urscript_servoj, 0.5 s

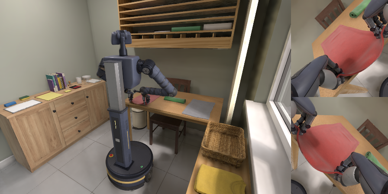R joints 27 37 -90 126 -9 -83 84, 306 -67 75, -2 1 -100, 99 14 -1, 0, tips 15 36 125, 23 50 126, 3 50 126, -13 47 121, -28 49 109. L joints 49 49 -111 128 -4 -66 91, 323 127 76, -2 -1 -100, -95 30 2, 0, tips 15 -37 125, 22 -50 125, 4 -48 126, -12 -47 122, -28 -90 109. Torso joints 762. Base. Camera -1065 -738 788, 83 40 -39, 42 -91 -3
servoj([0.4639, 0.6476, -1.5633, 2.1907, -0.1572, -1.4496, 1.4617]) # right
rq_move(255) # right
set_thumb([0.015, 0.036, 0.125]) # right
set_index([0.023, 0.050, 0.126]) # right
set_middle([0.003, 0.050, 0.126]) # right
set_ring([-0.013, 0.047, 0.121]) # right
set_little([-0.028, 0.049, 0.109]) # right
servoj([0.8620, 0.8599, -1.9381, 2.2272, -0.0755, -1.1568, 1.5826]) # left
rq_move(255) # left
set_thumb([0.015, -0.037, 0.125]) # left
set_index([0.022, -0.050, 0.125]) # left
set_middle([0.004, -0.048, 0.126]) # left
set_ring([-0.012, -0.047, 0.122]) # left
set_little([-0.028, -0.090, 0.109]) # left
set_torso([0.762])
set_base([0.000, 0.000, 0.0000])

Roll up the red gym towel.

servoj([0.5628, 0.6610, -1.4366, 2.1692, 0.2443, -1.4249, 1.3521]) # right
set_thumb([0.017, 0.054, 0.119]) # right
set_index([0.020, 0.039, 0.122]) # right
set_middle([0.004, 0.043, 0.123]) # right
set_ring([-0.013, 0.046, 0.121]) # right
servoj([1.0409, 0.8415, -1.9171, 2.1770, 0.3774, -1.0683, 1.4339]) # left
set_thumb([0.016, -0.053, 0.119]) # left
set_index([0.020, -0.042, 0.122]) # left
set_middle([0.005, -0.043, 0.123]) # left
set_base([0.000, 0.000, -0.0003])
